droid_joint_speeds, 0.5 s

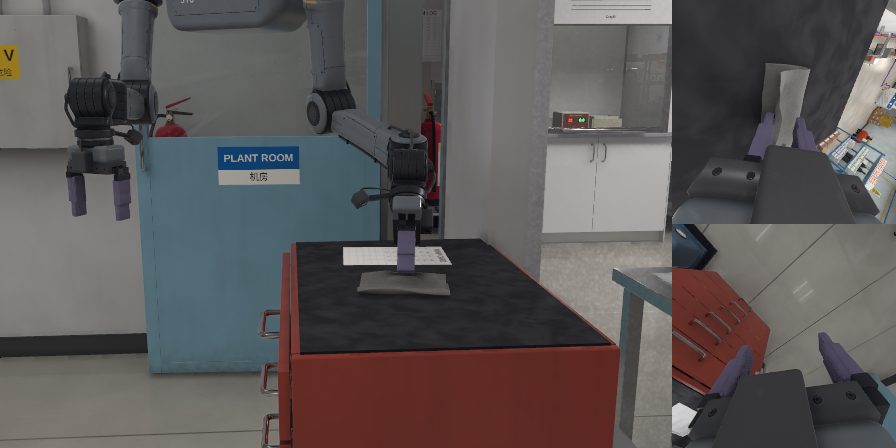R joints 14 -7 -29 83 6 -98 24, 463 -18 1039, 0 0 -100, 0 -100 0, 94. L joints -11 -6 57 91 -38 -39 88, 338 536 953, 61 19 -77, 73 23 64, 30. Torso joints 702. Camera 1430 903 1271, -89 -41 -20, -41 91 -1

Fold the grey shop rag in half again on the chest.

[0.00, 0.00, 0.00, 0.00, 0.00, 0.00, 0.00, 0.00, -0.05, 0.39, -0.11, 0.01, -0.67, -0.32, 0.02, 0.68, 0.000]
